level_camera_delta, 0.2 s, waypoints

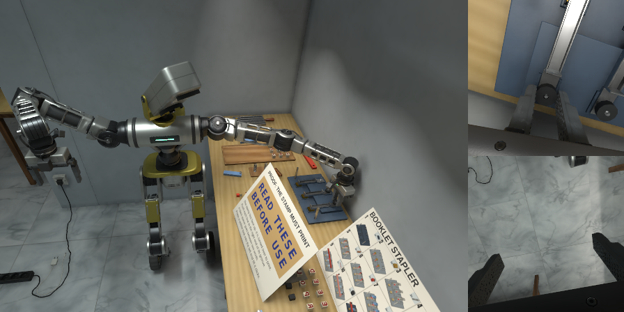R -563 686 700, 0 100 0, 99 0 16, 110. L 498 953 884, 0 100 0, -26 1 97, 25. Base. Camera 1009, 2 63 78, 100 -4 0

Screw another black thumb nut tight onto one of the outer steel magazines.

R500500500 L499503501500551500494 B500500500
